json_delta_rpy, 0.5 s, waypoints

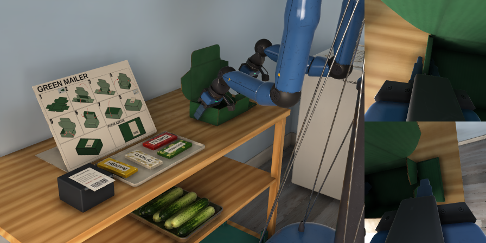R 509 -138 72, 42 11 -90, -1 -99 -13, 0. L 533 117 24, 54 8 -84, -1 -99 -10, 17. Base. Camera -524 1486 731, 59 -70 -39, -77 -64 0

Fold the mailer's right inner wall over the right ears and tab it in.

{"right": {"position": {"x": 3.0, "y": 47.3, "z": -24.1}, "rotation": {"roll": -7.4, "pitch": -0.1, "yaw": 0.0}}, "left": {"position": {"x": 0.5, "y": 2.9, "z": -9.3}, "rotation": {"roll": 1.8, "pitch": -0.7, "yaw": 0.2}, "grip": 0.10}, "base": {"forward": 0.1, "left": 0.1, "turn_left": 0.0}}
